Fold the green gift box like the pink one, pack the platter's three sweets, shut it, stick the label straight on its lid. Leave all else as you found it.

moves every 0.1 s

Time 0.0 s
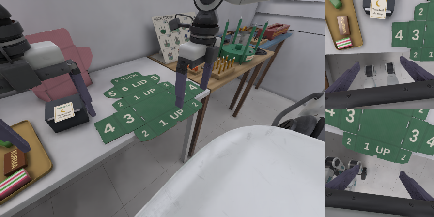C541 R524569344500600500570500571128e591492312 L441561303500600500570500571128e409510237 E454542

hold
E510502
E534507
E568515
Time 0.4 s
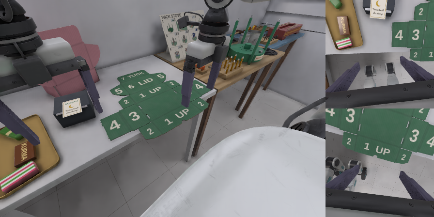C542 R533569342500600500576500565128e597492305 L446561307500600500576500566128e410510244 E459543

E599522
E619526
E623526
E610523
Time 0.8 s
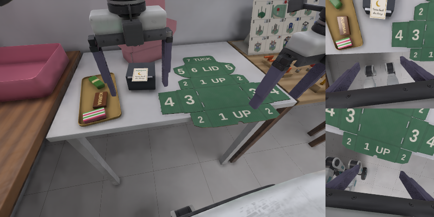C549 R582567313500600500598500521128e621490250 L490559324500600500598500521128e427508286 E487549

E581517
E546510
hold
hold
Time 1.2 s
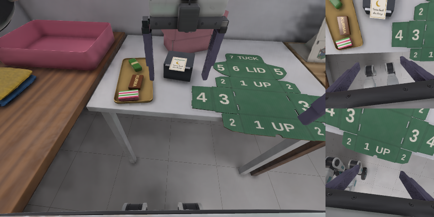C551 R597566294500600500600500500128e622489224 L509558325500600500600500500128e440507300 E500552

hold
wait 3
R500499500 L500499500
R500495500e500495500 L500495500e500495500
R500490500e500489500 L500490500e500489500
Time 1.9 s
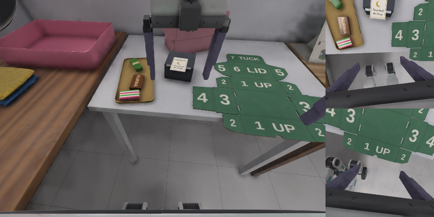C551 R598566294500600500600500500128e622489223 L510558325500600500600500500128e440507300 E500552

R500484500e500484500 L500484500e500484500
R500480500e500481500 L500479500e500481500
R500475500e499478499 L500475500e501477499
R500475500e499478499 L500476500e501477499
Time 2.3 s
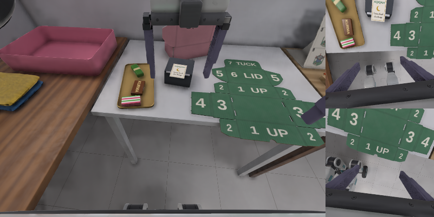C551 R598564294500600500600500500128e621490223 L510557325500600500600500500128e441508300 E500552

R500478500e500480500 L500479500e500480500
R500480500e500480500 L500480500e500481500
R500480500e500480500 L500480500e500480500
R500481500e501480501 L500481500e500480500
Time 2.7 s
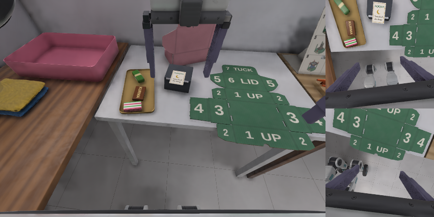C551 R598564294500600500600500500128e621490223 L510556325500600500600500500128e441508300 E500552

R500480500e500479500 L500480500e500479500
R500480500e500479500 L500479500e500479500
R499479500e500480500 L500479500e500479500
R499480500e500480500 L500480500e500480500
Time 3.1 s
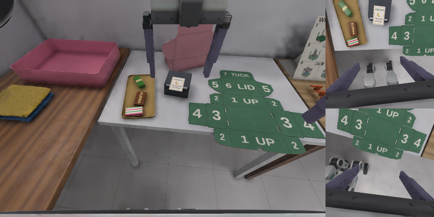C551 R598564294500600500600500500128e621490223 L510556325500600500600500500128e441507300 E500552

R500482500e500480500 L500481500e500481500
R500482500e500481500 L500481500e500481500
R500481500e500482500 L500482500e500482500
R500482500e500482500 L500482500e500482500
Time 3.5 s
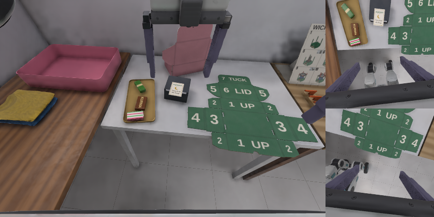C551 R598564294500600500600500500128e621490223 L510556325500600500600500500128e441507300 E500552

R500483500e501482500 L500483500e500482500
R500485500e501482501 L500486500e499483501
R500490500e501486501 L500491500e498487501
Re501493500 L500496500
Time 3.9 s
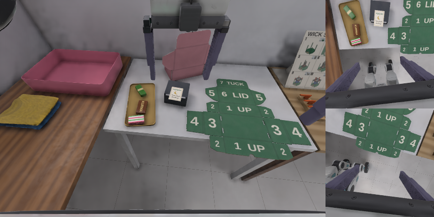C551 R598566294500600500600500500128e622490223 L510558325500600500600500500128e440507301 E500552

hold
hold
hold
hold
B500500498
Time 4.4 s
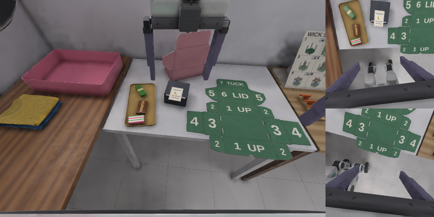C551 R598566294500600500600500500128e622489223 L510558325500600500600500500128e440507300 E500552

B500500493
B500500486
B500500480
R501500499 B500500473
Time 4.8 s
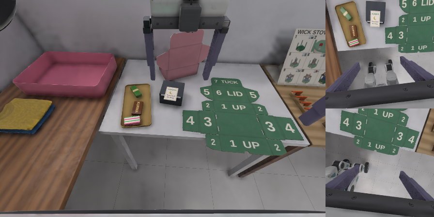C551 R598566294500600500600500500128e622489225 L510558325500600500600500500128e440507300 E500552

L501500500 B500500466
B500500460
B500500454
B500500449
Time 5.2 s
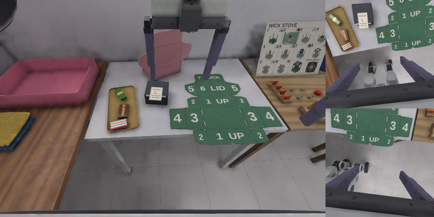C551 R598566294500600500600500500128e622489223 L510558325500600500600500500128e441507300 E500552

B500500444
B500500439
B500500434
R501500499 B500500430
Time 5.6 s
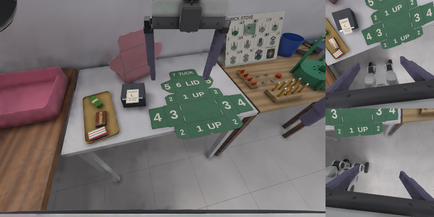C551 R598566294500600500600500500128e622489226 L510558325500600500600500500128e438507299 E500552

L501500499 B500500426
B500500424
B500500421
B500500419
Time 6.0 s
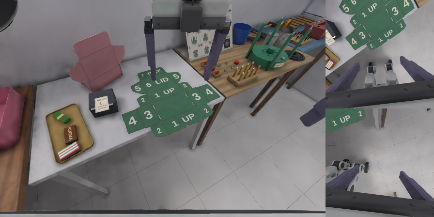C551 R598566293500600500600500500128e622490227 L510559324500600500600500500128e438507299 E500552

B500500418
B500500418
B500500417
B500500417
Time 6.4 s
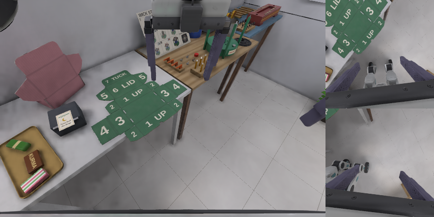C551 R598566293500600500600500500128e622490227 L510559324500600500600500500128e438507299 E500552

B500500418
B500500420
B500500422
B500500425
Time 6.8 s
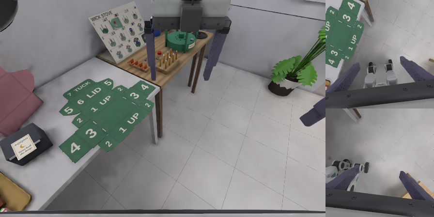C551 R598566293500600500600500500128e622490226 L510559324500600500600500500128e438507299 E500552

B500500428
B500500431
B500500435
B500500440
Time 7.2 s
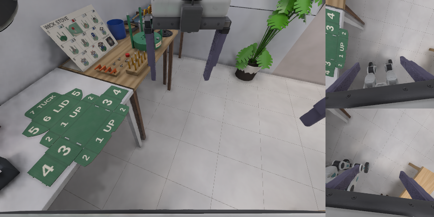C551 R598566293500600500600500500128e622490226 L510559324500600500600500500128e439507299 E500552

B500500445
B500500450
L499500501 B500500456
R499500501 B500500462
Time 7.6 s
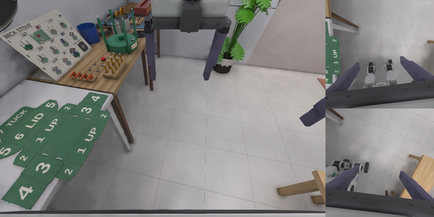C551 R598566294500600500600500500128e622490223 L510558324500600500600500500128e441507301 E500552

B500500468
B500500474
B500500481
B500500488
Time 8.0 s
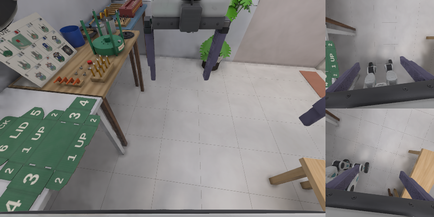C551 R598566294500600500600500500128e622489224 L510559325500600500600500500128e440507300 E500552

L499500500 B500500494
B504500499
B514500501
R500500502 B525500500
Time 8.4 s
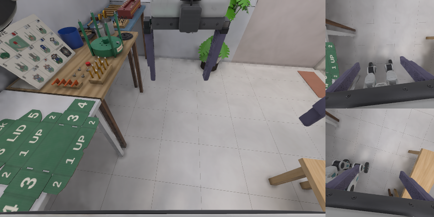C551 R598566294500600500600500500128e622490223 L510558325500600501600500500128e440507300 E500552

B536500500
B546500500
B553500500
B559500500
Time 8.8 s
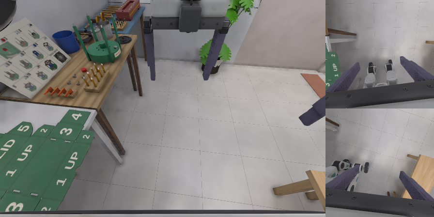C551 R598566294500600500600500500128e622489220 L510558325500600500600500500128e440507297 E500552

B563500500
B565500500
L500500500 B564500500
B562500500
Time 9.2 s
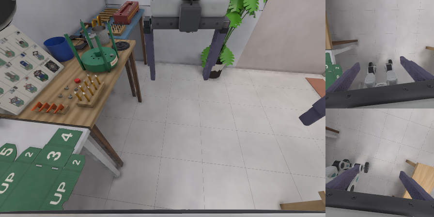C551 R598566294500600500600500500128e622489223 L510559325500600500600500500128e440507300 E500552

B558500500
B552500500
B544500500
B535500500
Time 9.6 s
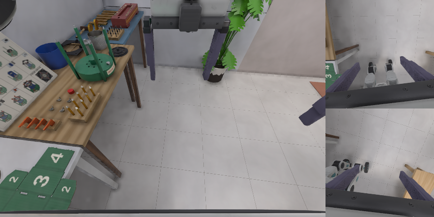C551 R598566294500600500600500500128e622489221 L510559324500600500600500500128e440507298 E500552

B524500500
B513500500
B504500501
B499500506
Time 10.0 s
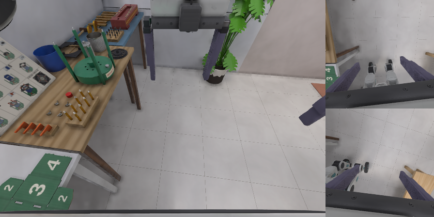C551 R598566294500600500600500500128e622489223 L510558324500600500600500500128e441507301 E500552

B499500513
R499500500 B500500521
B501500529
R499500501 L499500501 B501500536
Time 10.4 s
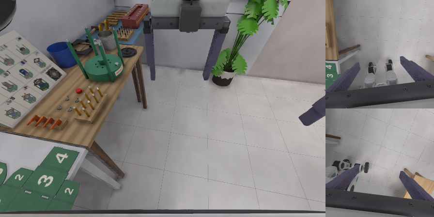C551 R598566294500600500600500500128e622489222 L510558325500600500600500500128e442507301 E500552

B500500542
L499500500 B500500549
B500500555
L499500500 B500500560
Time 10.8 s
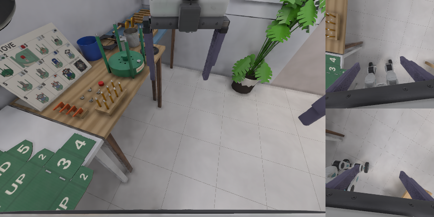C551 R598566294500600500600500500128e622489221 L510558325500600500600500500128e442507302 E500552

B500500565
B500500569
R499500501 B500500573
B500500576
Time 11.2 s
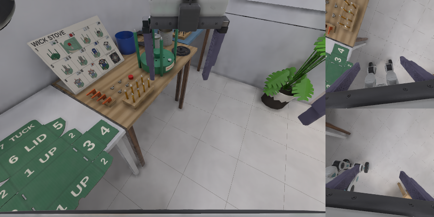C551 R597566294500600500600500500128e622489220 L509558325500600500600500500128e442507302 E500552

B500500579
B500500581
B500500582
B500500582
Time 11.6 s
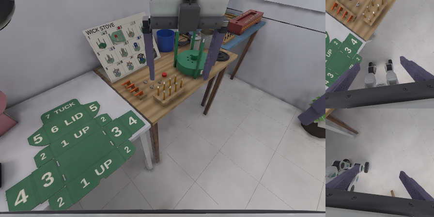C551 R597566294500600500600500500128e622489220 L509558325500600500600500500128e443507302 E500552

B500500582
B500500581
B500500579
B500500576
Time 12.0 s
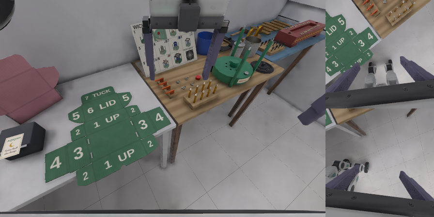C551 R597566294500600500600500500128e622489220 L509558325500600500600500500128e442507302 E500552

B500500573
B500500570
B500500566
B500500561
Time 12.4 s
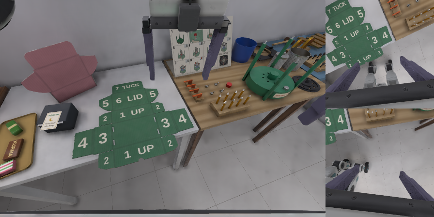C551 R597566294500600500600500500128e622489221 L509558325500600500600500500128e442507302 E500552

B500500555
R501500499 B500500549
B500500543
B500500537
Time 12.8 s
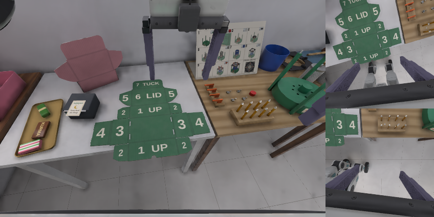C551 R598566294500600500600500500128e622489222 L509558325500600500600500500128e441507301 E500552

L501500500 B500500530
B500500523
B500500515
R501500499 L501500500 B500500507
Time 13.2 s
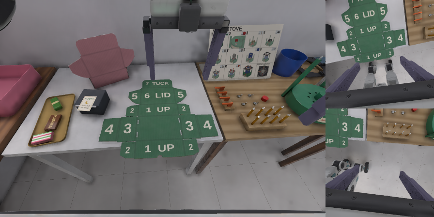C551 R598566294500600500600500500128e622489223 L510558325500600500600500500128e440507301 E500552

hold
hold
hold
hold
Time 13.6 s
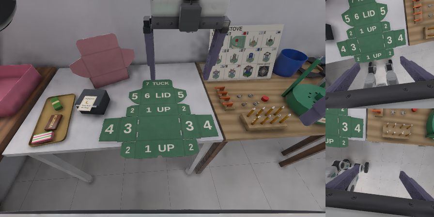C551 R598566294500600500600500500128e622489223 L510558325500600500600500500128e440507301 E500552

L490505508494486491480
L481510517488473482460
L475512521485467479500
L476511519483466480460
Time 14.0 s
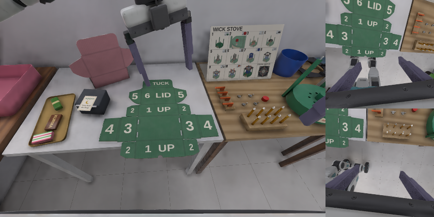C551 R598566294500600500600500500128e622489223 L502562331527595488589480540106e425516302 E500552

L482509515480463479460
L487508514478460477460
L487507515475459478460
L486507516473459479460e456530478
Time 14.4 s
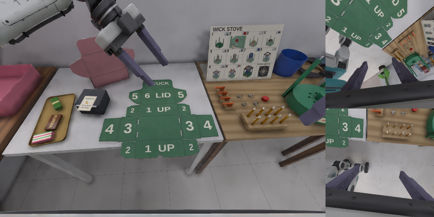C551 R598566294500600500600500500128e622489223 L496565337561578485548479585077e403531297 E500552

L486508516471460480460
L485509516469461480460
L483511517468461481471
L482512516467462482483
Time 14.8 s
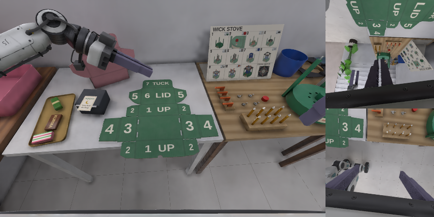C551 R598566294500600500600500500128e622489223 L488570346587549504482525595000e386543285 E500552

L482514515465464483500
L481515515465465483500
L481516514465466482500e481503475
L481516513465466482500
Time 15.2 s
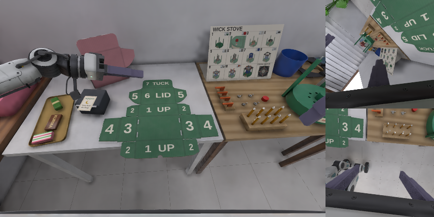C551 R598566294500600500600500500128e622489223 L480577352589533530456575549000e376547273 E500552

L481514512465467482500
L481512510466469482500
L483510508469471483500
L485508506471473484500
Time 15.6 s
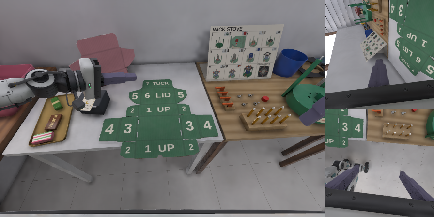C551 R598566294500600500600500500128e622489223 L472582356578532553471595486000e371543266 E500552

L486506504472474484500
L485505504473474483500
L485505502472473483500
L485506499472473484500
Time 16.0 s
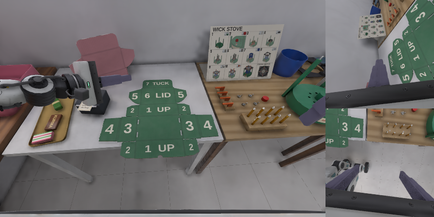C551 R598566294500600500600500500128e622489223 L466584357563539567510582443000e372527268 E500552

L484507497472472485500e508469504
L485508494472472485500e505482501
L486511489473473486500e503489500
L487513486473473487500e499499499
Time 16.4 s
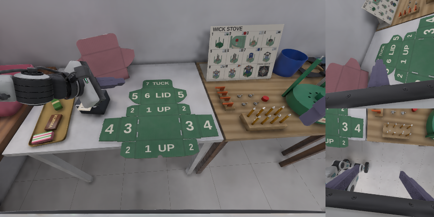C551 R598566294500600500600500500128e622489223 L459588353544556570552548429000e374517268 E500552

L488516482473473488500e498507500
L488520477473473490500e497512501
L487523472472473492500e500511504
L486527467471473494500
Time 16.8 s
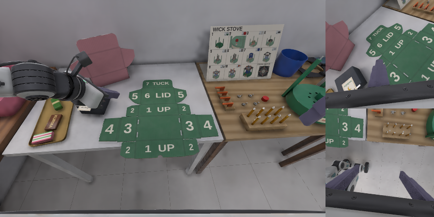C551 R598566294500600500600500500128e622489223 L453597343527578557584511446000e373522269 E500552

L487528461471473497500
L487529455471472500500
L490526456472475502500
L496521461475479503500e517494520
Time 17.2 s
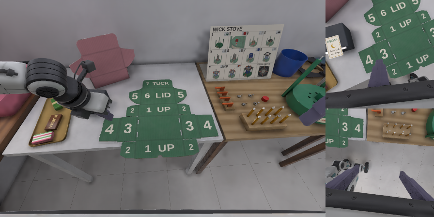C551 R598566294500600500600500500128e622489223 L449608324509596526598495482000e377521274 E500552

L501516465478482504500e517494520
L502514464479484505500e519497520
L502510471483488504500
L501504486492495502500
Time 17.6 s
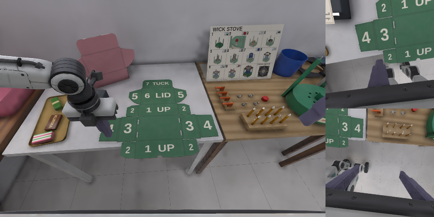C551 R598566294500600500600500500128e622489223 L449613311501600502600499503000e384519282 E500552

L500501497498499501500
L500500500
hold
hold
R501502500500501501500
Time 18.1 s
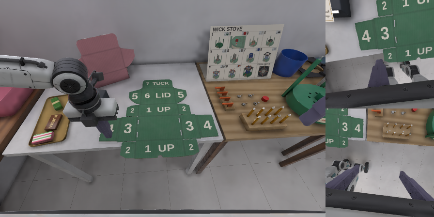C551 R598566294500600500600500500128e622489223 L449614310500600500600500504000e385519283 E500552

R503505499501503502500
R505508499501505503500e509514495
R505511499501507505500e512521496
R505516500500508506500e514525496
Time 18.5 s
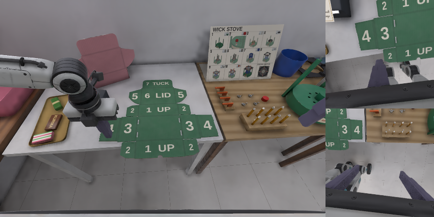C551 R599569294496600501600504494128e625495221 L449614311500600500600500504000e385519283 E500552

R503520501500508507500e515530497
R500525502500508508500e516536498
R494529503499509508500e516540501
R488532505498508509500e514543508
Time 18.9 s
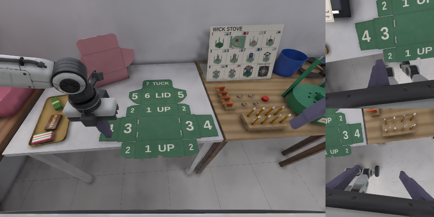C551 R599580294483599502596517479128e632510221 L449613311500600500600500504000e385519283 E500552

R481534507498506509500e511546514
R473535509497504508500e509548519
R466534511496501507500e505546527
R460531514496499505500e501543534
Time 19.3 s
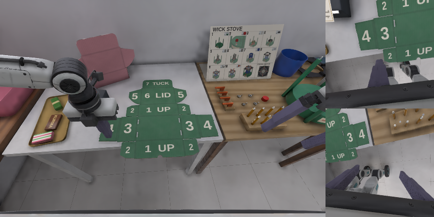C551 R588595298471596499592528473128e636531230 L449613311500600500600500504000e385519283 E500552

R455529514497497503500e496538539
R452525514498495501500e491530543
R452520514498493499500e487523547
R454517512499492497500e483517547
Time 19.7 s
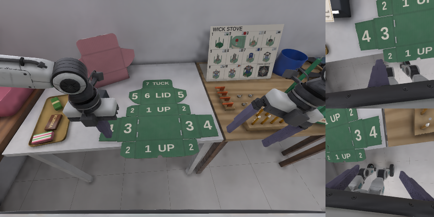C551 R570606304469595493593529477128e632545249 L449613311500600500600500504000e385519283 E500552

R457514510501492495500e480509546
R461511509502492493500e478503544
R467508509503492491500e477496542
R473506509504492491500e477492537
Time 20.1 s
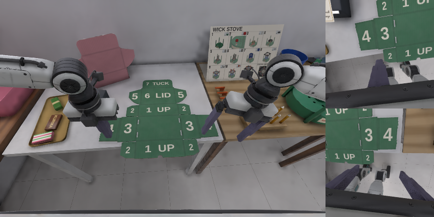C551 R550612309481598491598518491128e622547269 L449614311500600500600500504000e385519283 E500552

R479505509505493491500e477491532
R484503508505494491500e481488526
R489502507505495492500e484489520
R492501506504496494500e485491516
